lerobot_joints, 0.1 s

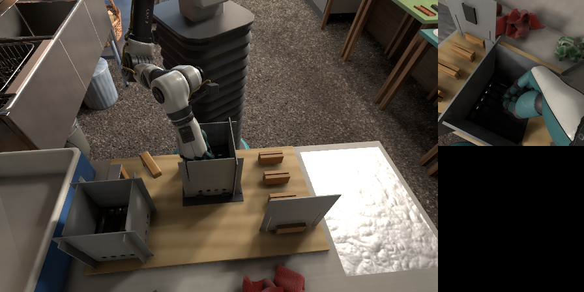R joints 3 26 114 25 -83 47, 450 -306 142, 0 39 -92, 87 -45 -19, 0, tips 16 41 124, 21 53 126, 5 50 125, -12 52 122, -28 49 110. Torso joints 457. Base. Camera 809 -530 710, -51 37 -78, 59 81 0
{"j1.pos": 3.3, "j2.pos": 25.6, "j3.pos": 113.7, "j4.pos": 24.8, "j5.pos": -83.0, "j6.pos": 46.6, "grip.pos": 0, "thumb_x.pos": 15.6, "thumb_y.pos": 40.6, "thumb_z.pos": 124.4, "index_x.pos": 21.0, "index_y.pos": 52.5, "index_z.pos": 125.8, "middle_x.pos": 4.6, "middle_y.pos": 50.5, "middle_z.pos": 124.7, "ring_x.pos": -12.4, "ring_y.pos": 52.3, "ring_z.pos": 122.3, "little_x.pos": -27.8, "little_y.pos": 48.5, "little_z.pos": 109.5, "t1.pos": 456.6, "forward.pos": 0.0, "left.pos": 0.0, "turn_left.pos": 0.0}

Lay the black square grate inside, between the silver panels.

{"j1.pos": 2.7, "j2.pos": 24.3, "j3.pos": 112.1, "j4.pos": 23.6, "j5.pos": -81.0, "j6.pos": 45.5, "grip.pos": 0, "thumb_x.pos": 15.4, "thumb_y.pos": 48.0, "thumb_z.pos": 121.3, "index_x.pos": 20.4, "index_y.pos": 46.2, "index_z.pos": 123.6, "middle_x.pos": 4.6, "middle_y.pos": 49.9, "middle_z.pos": 124.4, "ring_x.pos": -12.8, "ring_y.pos": 51.1, "ring_z.pos": 121.9, "little_x.pos": -27.7, "little_y.pos": 48.5, "little_z.pos": 109.5, "t1.pos": 456.6, "forward.pos": 0.0, "left.pos": -0.3, "turn_left.pos": 0.0}
